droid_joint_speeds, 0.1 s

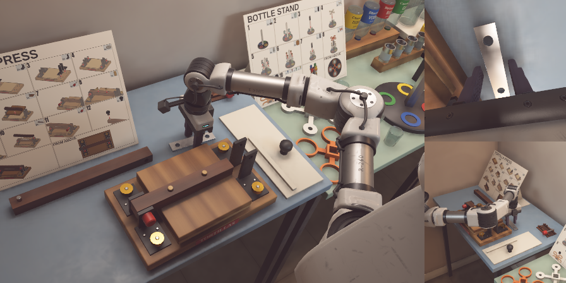R joints 50 99 -98 94 -82 82 -43, 780 -28 816, 0 0 -100, 100 -6 0, 42. Torso joints 556. Base. Camera 145 398 1666, 53 -41 -74, -50 -86 12

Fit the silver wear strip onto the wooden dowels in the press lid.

[0.00, 0.00, 0.00, 0.00, 0.00, 0.00, 0.00, 0.62, 0.000, 0.000, 0.000, 0.00]
